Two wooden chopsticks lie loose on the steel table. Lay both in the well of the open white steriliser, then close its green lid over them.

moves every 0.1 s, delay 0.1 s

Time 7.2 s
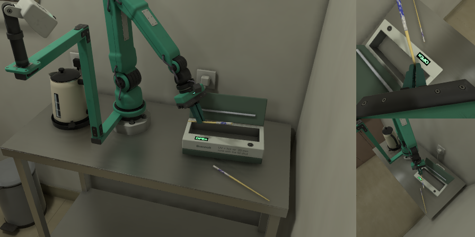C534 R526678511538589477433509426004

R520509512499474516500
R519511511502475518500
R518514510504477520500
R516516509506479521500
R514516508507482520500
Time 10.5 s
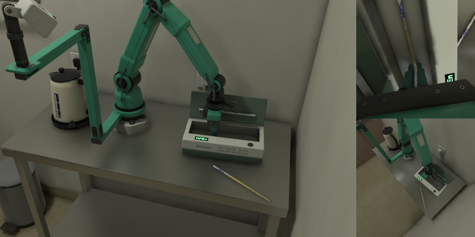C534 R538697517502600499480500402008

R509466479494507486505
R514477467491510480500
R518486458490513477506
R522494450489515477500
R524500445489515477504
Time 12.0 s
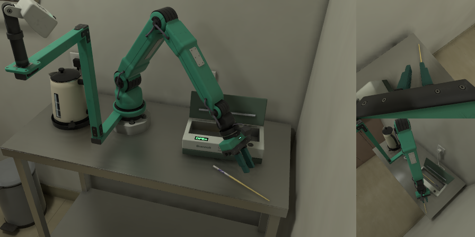C534 R563695461546580461433502426022

R510511478
R505506489
hold
R500501499
hold
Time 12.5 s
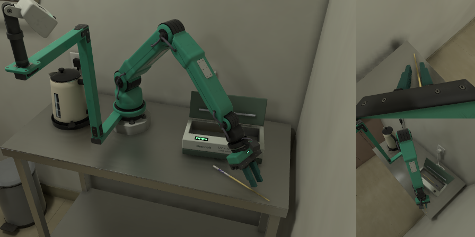C534 R568700452544581461429505430022

hold
R501509501
R501518502
R502524502
R501523502
R501519501
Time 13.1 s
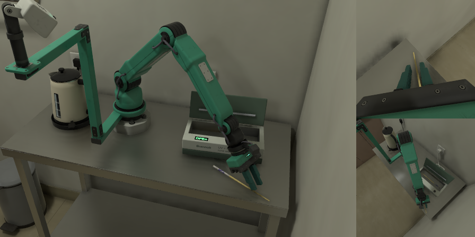C534 R568705452544581461429505430022

R500513501
R500508500
hold
R500501500
R500501500500500500478
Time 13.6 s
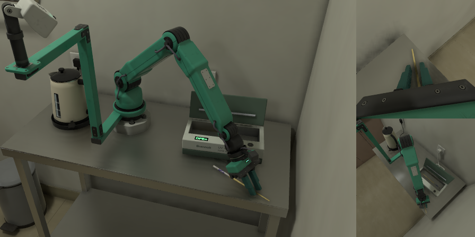C534 R568709452544581461429505430022

hold
hold
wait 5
R500496500
R500490500
R501481500
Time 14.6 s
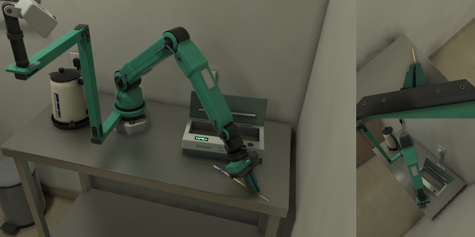C534 R568709452544581461429505430004

R500474502500499500500
R499469511499495502500
R497466524498491505500
R495466538497485507500
R494466548496482508500
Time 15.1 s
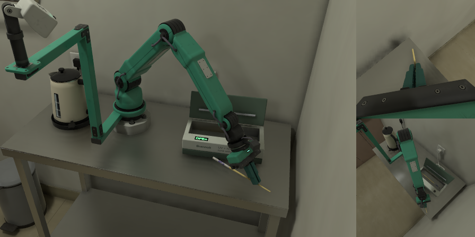C534 R568699456544581462432503427004

R494470557496480508500
R494474563495479506500
R495480568495479504500
R495486571495480502500
R496491570495481500500
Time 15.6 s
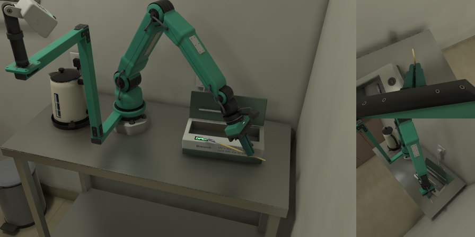C534 R565687478546583469455492411004

R496496568496483498500
R497500561496485497500
R498503552498488497500
R499503534499492498500
hold
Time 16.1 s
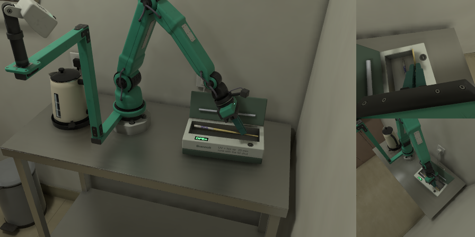C534 R563685505554581475477486404004

R501500507
R501500502
hold
hold
R500506500
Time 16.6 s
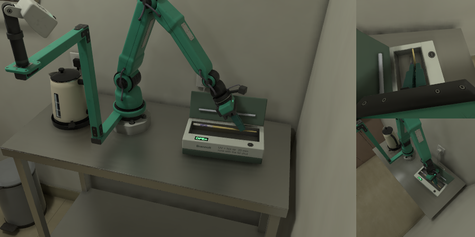C534 R564685509555580477480486403004

R500514500499499500500
R499525498
R499532496499500500500
R499532495
R499528496
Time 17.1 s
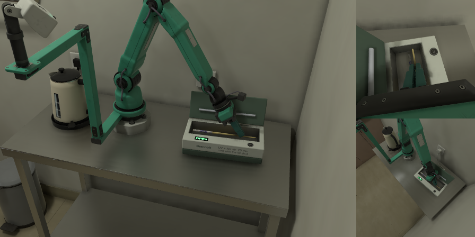C534 R563693509555580477481485403004

R499520497
R499513498500500500510
R499507498500500500506
R500503499
hold
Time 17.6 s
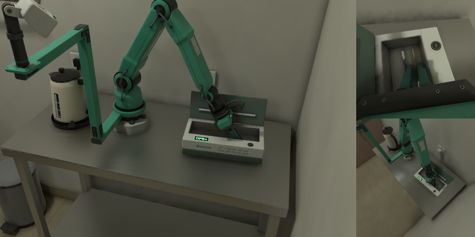C534 R563700508555580476480485403010

hold
hold
hold
hold
R500492501
R500482503
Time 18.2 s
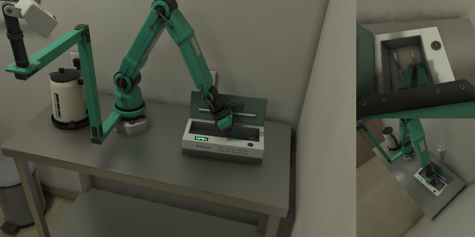C534 R563701508555580476480485403010

R501467505
R501456508501500500504
R499445514502501499500
R496439521504502498512
R493437528506504497500
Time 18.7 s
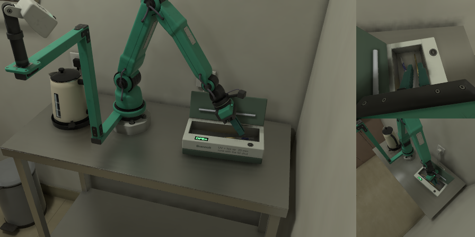C534 R563687510556580477480486403014

R491439534508504497505
R489443540510504498500
R488449546510503499500
R488463553510500500500
R488478557509497501500
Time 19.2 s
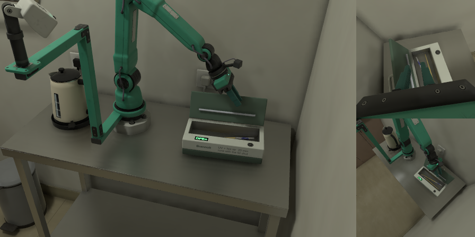C534 R559660526558580484474499403027

R489496556507496502500
R491507549506495503500
R494510533
R497507518
hold
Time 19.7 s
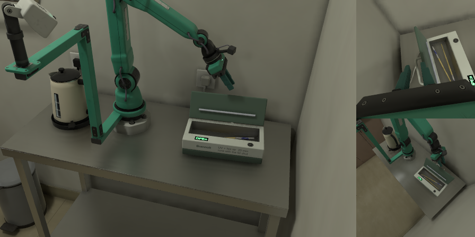C534 R555659544556583494479507402027

hold
hold
hold
R500509502
R499518502500499500500
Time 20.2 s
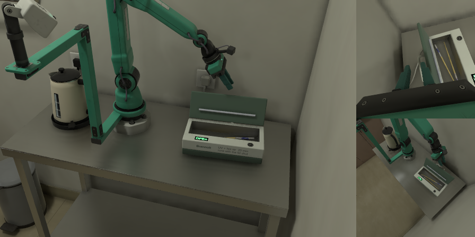C534 R555659546556583495480508402027

R499524501
R499523498
R497515488498500500500
R495507478496500501500
R496502479
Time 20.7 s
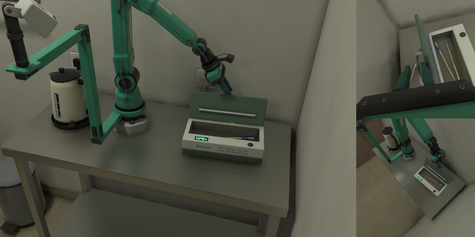C534 R554667544556583494480506402026

hold
R499500495499500500500
R500500498500500500481
hold
R500500500
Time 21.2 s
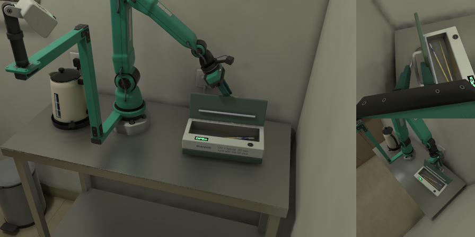C534 R553668540555583492480503402020

hold
R500499499
R499497494499500500500
R497494485497500500497
R494493473495500501505
R492494462492500501500
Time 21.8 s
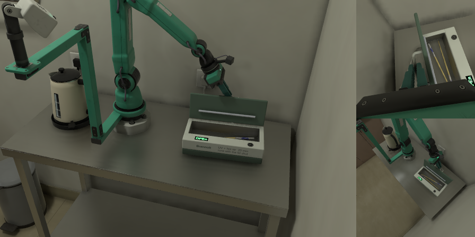C534 R553667538555583490480502402008

R491499455491500502500
R490506452491500502500
R491514453491500502500
R491521456491500502500
R492528460492500502500
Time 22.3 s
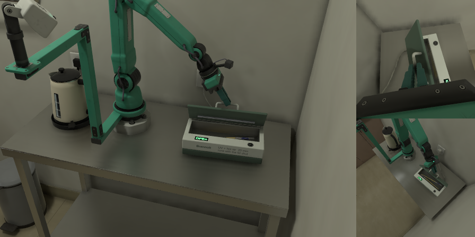C534 R550667522553583482480491402008

R493532466493500501500
R495529476495500501500
R497523485
R498516492
R499512495499500501500
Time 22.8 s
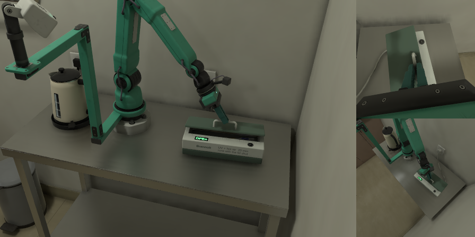C534 R547679509552581474480482404008

R499508497
R499506498
R500504499
R500504500
R500503500
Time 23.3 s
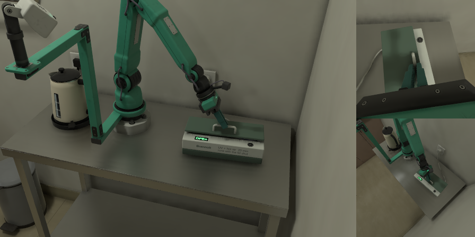C534 R547682508552581474480481404008

R500503500
hold
R500503500
hold
R500503500
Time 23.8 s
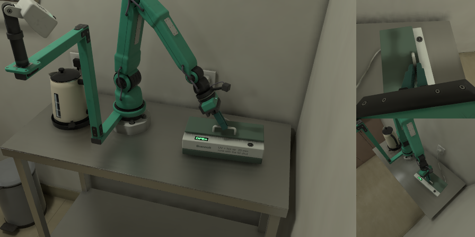C534 R547683507552581474480481404008

hold
R500503500
hold
R500502501500500500520
R500502501
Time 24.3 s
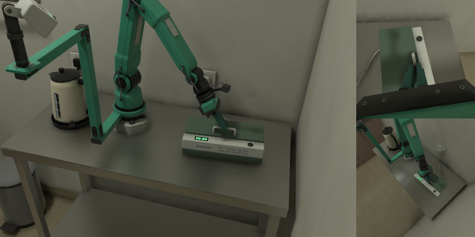C534 R547683507552581473480481404008

hold
hold
hold
hold
R497494502
R493487503500500500531
